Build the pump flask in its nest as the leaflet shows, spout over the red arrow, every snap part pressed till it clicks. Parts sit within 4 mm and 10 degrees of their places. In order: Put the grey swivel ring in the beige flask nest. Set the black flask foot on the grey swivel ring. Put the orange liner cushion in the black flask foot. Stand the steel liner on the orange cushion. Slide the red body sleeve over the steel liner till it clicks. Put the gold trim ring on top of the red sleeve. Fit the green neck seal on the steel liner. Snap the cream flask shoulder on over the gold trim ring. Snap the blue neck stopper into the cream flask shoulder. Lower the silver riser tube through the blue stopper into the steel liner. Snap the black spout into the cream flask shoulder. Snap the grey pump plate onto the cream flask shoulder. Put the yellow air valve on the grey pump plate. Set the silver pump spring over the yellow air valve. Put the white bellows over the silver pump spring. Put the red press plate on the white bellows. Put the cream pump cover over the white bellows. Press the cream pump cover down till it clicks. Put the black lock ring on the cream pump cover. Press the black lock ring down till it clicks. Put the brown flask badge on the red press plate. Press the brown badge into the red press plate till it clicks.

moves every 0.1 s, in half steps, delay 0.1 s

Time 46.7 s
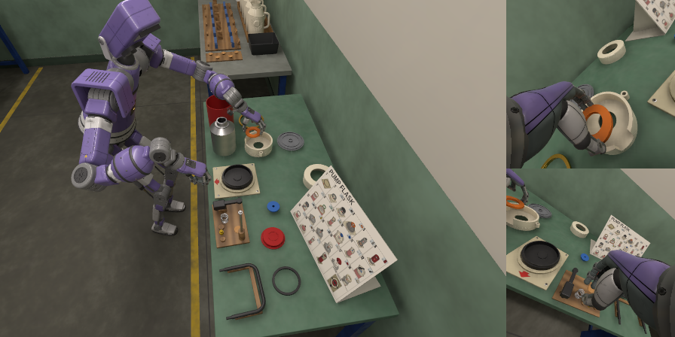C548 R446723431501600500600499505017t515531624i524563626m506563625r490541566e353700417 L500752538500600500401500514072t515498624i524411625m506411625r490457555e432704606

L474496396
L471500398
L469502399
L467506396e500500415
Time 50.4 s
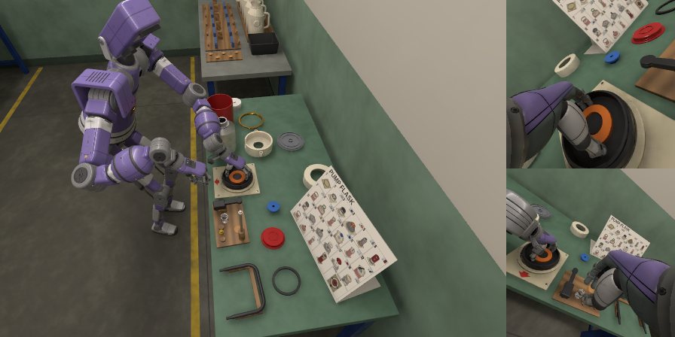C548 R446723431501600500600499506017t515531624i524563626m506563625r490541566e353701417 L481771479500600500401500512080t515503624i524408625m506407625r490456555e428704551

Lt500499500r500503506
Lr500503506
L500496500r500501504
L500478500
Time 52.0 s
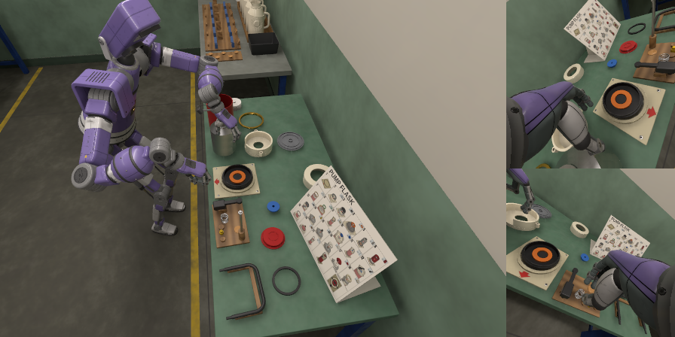C548 R446723431501600500600499506017t515531624i524563626m506563625r490541566e353701417 L468730510489599505409488541071t515496624i524410625m506410625r490460566e443688590

L472446594496522493500
L473458595494522490500
L475474594492522488500
L483508563496514493500
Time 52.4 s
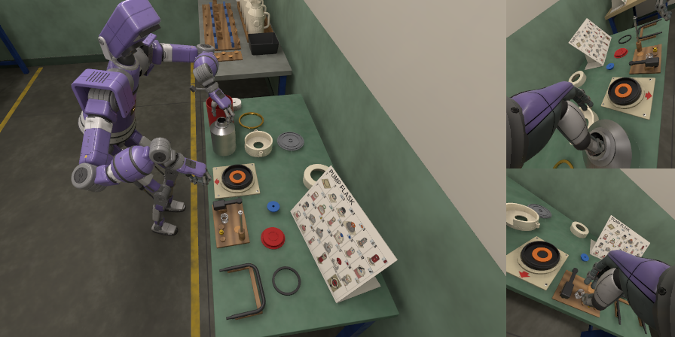C548 R446723431501600500600499506017t515531624i524563626m506563625r490541566e353701417 L462719530497600502417497555071t515496624i524410625m506410625r490460566e437684614

L494534528498508497500
L500530507
hold
R500500500
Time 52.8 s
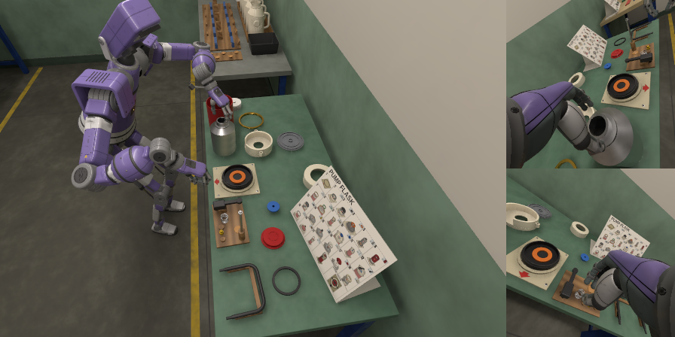C548 R446723431501600500600499505017t515531624i524563626m506563625r490541566e353701417 L460723536500600500420500560071t515496624i524410625m506410625r490460566e430686626

hold
hold
L502514499
L503530501
L501536502
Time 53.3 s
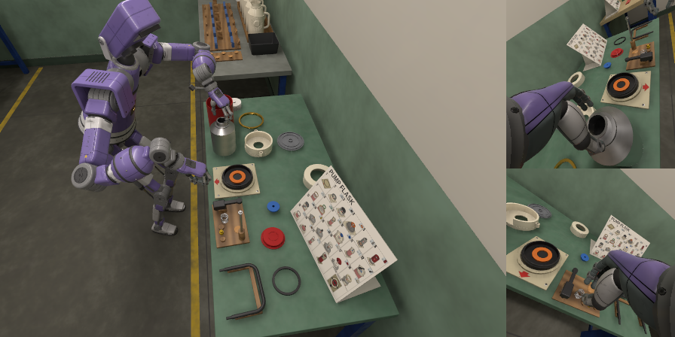C548 R446723431501600500600499506017t515531624i524563626m506563625r490541566e353701417 L460726536500600500420500560071t515496624i524410625m506410625r490460566e430687625

L501534502
L500522500
hold
hold
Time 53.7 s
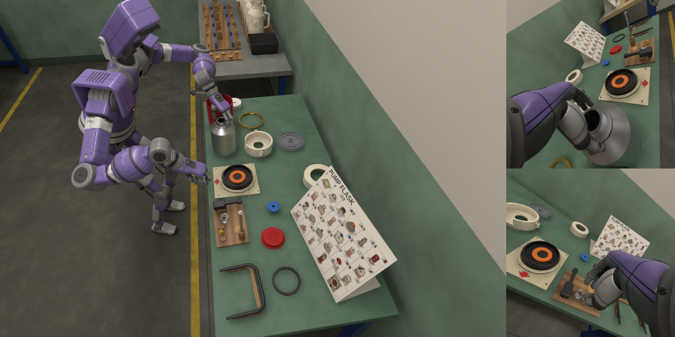C548 R446723431501600500600499506017t515531624i524563626m506563625r490541566e353701417 L460731536500600500420500560071t515496624i524410625m506410625r490460566e428690626

Lt500496500i500504500m500503500
Lt500494500i500506500m500505500
Lt500494500i500506500m500505500
Lt500494500i500506500m500505500
Lt500495500i500506500m500505500
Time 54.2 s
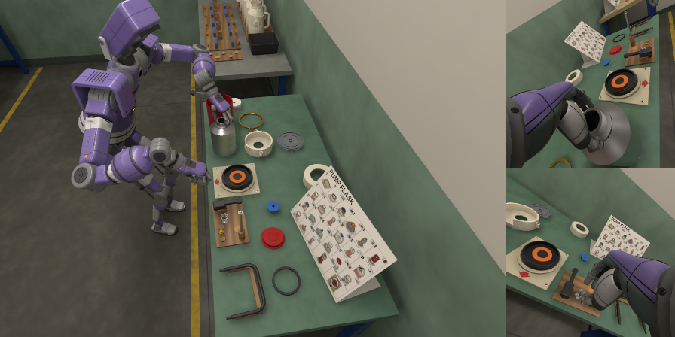C548 R446723431501600500600499506017t515531624i524563626m506563625r490541566e353701417 L460731536500600500420500560059t515490624i524417625m506415625r490460566e428690626

Lt500495500i500505500m500505500
Lt500496500i500505500m500505500
Lt500496500i500500501m500505500
Lt500500501m501500500
Lt501491499i499505499m500504499r500499499
Lt501480497i499510498m500509498r500500497
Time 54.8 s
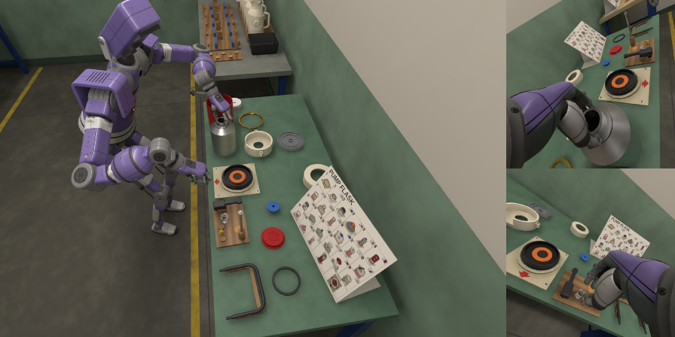C548 R446723431501600500600499506017t515531624i524563626m506563625r490541566e353701417 L460731536500600500420500560049t515485625i524422626m507421625r490460565e428690626

Lt502474494i499513498m499512497r500500497
Lr500500497
Lt502474494i499514498m500514497r500500497
Lr500500497
Lr500500497
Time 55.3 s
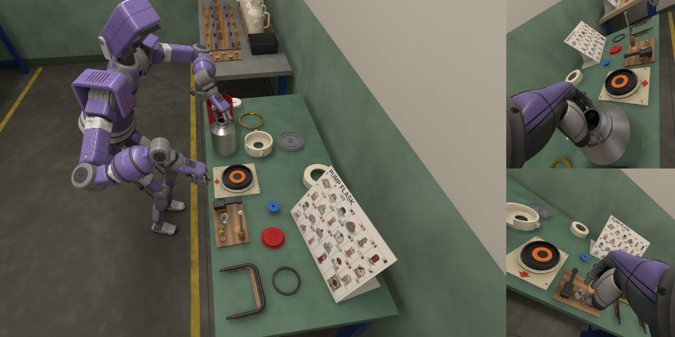C548 R446723431501600500600499506017t515531624i524563626m506563625r490541566e353701417 L460731536500600500420500560046t515483624i524423625m506422625r490460561e428690626

L502492499
L502484496r500499497e508486497
L505470485499498498500
L507458474499496498500
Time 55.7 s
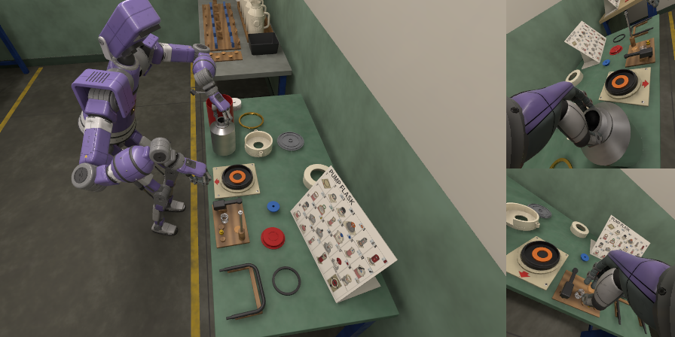C548 R446723431501600500600499506017t515531624i524563626m506563625r490541566e353701417 L461730536500600500420500560046t515483624i525423625m507422625r490459558e429689626

L514448458500494500500r500499499
L518446443500492500500
L526450425500490500500
L530456410500490500500
